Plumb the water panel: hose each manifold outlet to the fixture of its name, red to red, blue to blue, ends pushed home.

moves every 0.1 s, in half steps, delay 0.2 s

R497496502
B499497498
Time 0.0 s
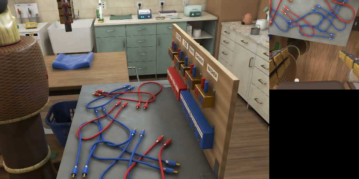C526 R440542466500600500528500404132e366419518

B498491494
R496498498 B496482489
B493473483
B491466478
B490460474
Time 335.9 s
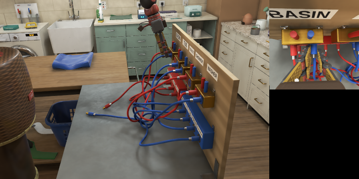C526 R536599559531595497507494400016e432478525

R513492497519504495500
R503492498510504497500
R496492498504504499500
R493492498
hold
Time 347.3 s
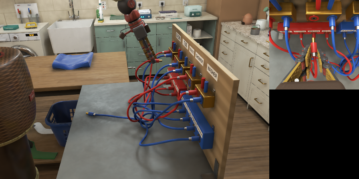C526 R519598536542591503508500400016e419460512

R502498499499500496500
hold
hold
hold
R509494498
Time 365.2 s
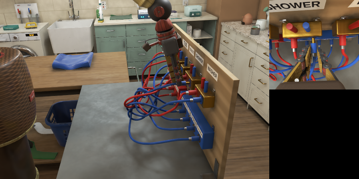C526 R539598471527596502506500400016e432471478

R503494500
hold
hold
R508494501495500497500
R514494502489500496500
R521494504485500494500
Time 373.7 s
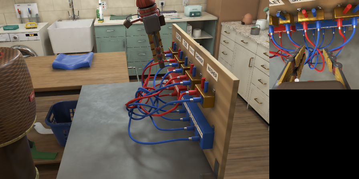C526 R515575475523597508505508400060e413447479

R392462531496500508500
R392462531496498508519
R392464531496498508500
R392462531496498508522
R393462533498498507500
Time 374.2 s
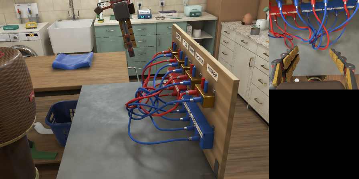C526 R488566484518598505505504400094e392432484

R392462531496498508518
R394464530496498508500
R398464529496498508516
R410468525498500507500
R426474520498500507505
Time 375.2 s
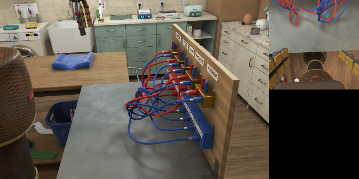C526 R449552496511599500507499400132e358420488

hold
hold
hold
R496496495
hold
hold
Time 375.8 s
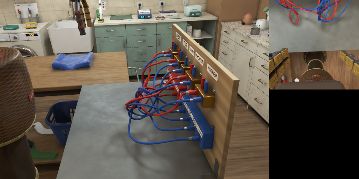C526 R449552496511599500507500400132e358420488

R498498497
hold
hold
Re516496500
hold
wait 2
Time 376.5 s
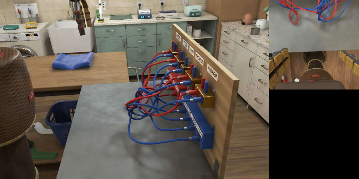C526 R449552496511599500507500400132e358419488

hold
hold
hold
hold
hold
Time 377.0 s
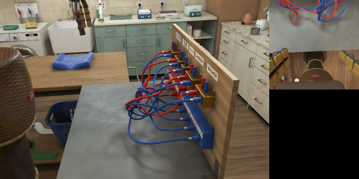C526 R449552496511599500507500400132e358419488

hold
hold
hold
hold
hold
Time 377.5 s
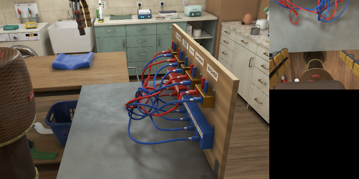C526 R449552496511599500507500400132e358419488

done
